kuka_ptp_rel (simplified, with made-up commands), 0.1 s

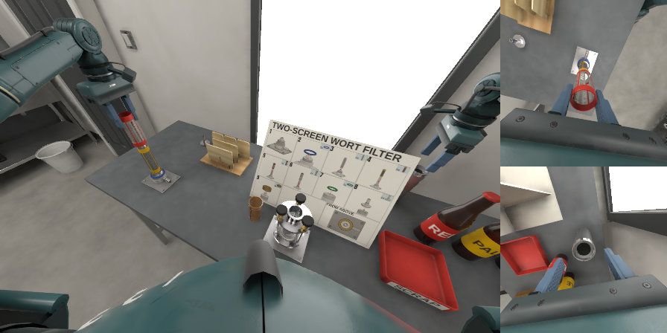R joints 111 58 -124 58 -73 82 -69, 518 -523 207, 0 0 -100, 90 -43 0, 75. L joints 96 47 -80 57 85 -104 79, 564 414 287, 0 0 -100, -94 34 0, 40. Torso joints 420. Base. Head 3 45. Camera 111 4 551, 71 4 -70, 5 -100 0

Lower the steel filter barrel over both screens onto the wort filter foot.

L: PTP_REL {A1 -0.13, A2 0.22, A3 -0.77, A4 0.31, A5 0.46, A6 0.75, A7 0.14}
L: GRIP(36.5)
